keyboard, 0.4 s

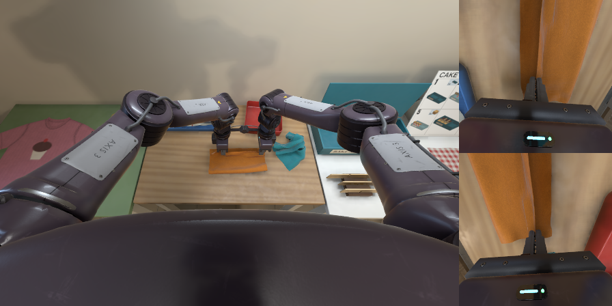R 148 731 391, 0 99 -14, -1 14 99, 2. L -30 731 391, 0 99 -14, 0 -14 -99, 2. Base. Head 0 62. Camera 756, 0 88 47, 100 0 0

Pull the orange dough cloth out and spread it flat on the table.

R> d1 f1 x2 L> x1
